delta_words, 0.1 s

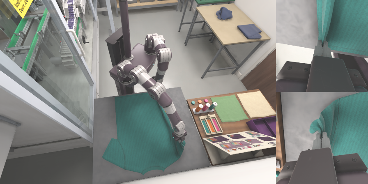R 307 1061 217, 24 95 -21, -88 13 -46, 6. L 166 1122 684, 2 100 3, -99 2 -16, 5. Base. Camera 1302, -1 85 52, 100 1 0

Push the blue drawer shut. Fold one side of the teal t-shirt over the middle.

R left 17 up 13 near 3 tipaway 1 cw 2 tipright 1 open 2 L left 6 up 4 near 1 tipaway 1 open 2 B500500500
